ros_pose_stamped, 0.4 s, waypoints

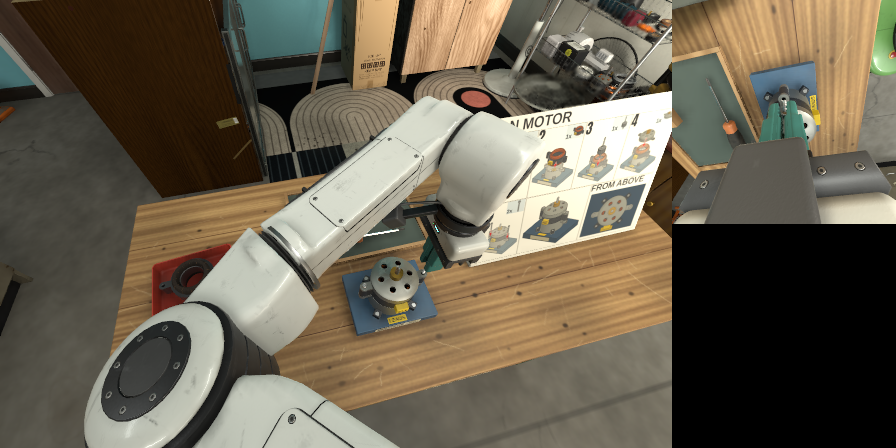R 699 -22 139, 0 0 -100, -100 -2 0, 8. Base. Head -12 56. Camera 512 181 577, 55 -11 -83, -20 -98 0
pose: {position: {x: 0.6991, y: -0.0219, z: 0.1394}, orientation: {x: -0.714, y: 0.700, z: 0.001, w: 0.000}}
gripper: {position: 0.0077}
base: {forward: 0.0000, left: 0.0000, turn_left: 0.000}
head: {pan: -0.204, tilt: 0.973}

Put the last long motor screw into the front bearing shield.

pose: {position: {x: 0.6994, y: -0.0225, z: 0.1282}, orientation: {x: -0.714, y: 0.700, z: 0.000, w: 0.000}}
gripper: {position: 0.0000}
head: {pan: -0.203, tilt: 0.973}
